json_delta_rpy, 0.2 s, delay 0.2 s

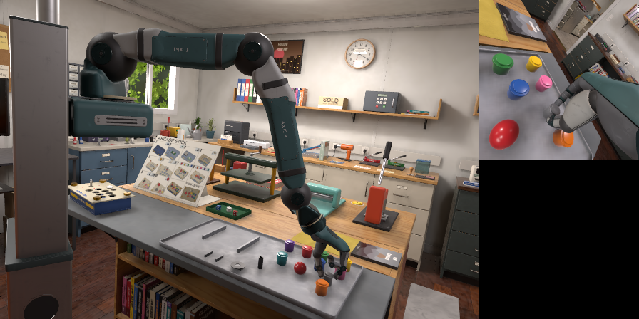R 530 -361 41, 0 0 -100, 78 -63 0, 11, tips 15 29 124, 16 65 125, 7 44 70. Base. Camera -138 -836 452, 58 80 -16, 82 -57 9

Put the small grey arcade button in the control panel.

{"arm": {"position": {"x": -2.2, "y": 6.3, "z": 33.8}, "rotation": {"roll": 0.0, "pitch": 0.0, "yaw": 0.5}, "grip": 0.00, "middle": {"middle_x": 0.0, "middle_y": 0.0, "middle_z": -1.4}}}
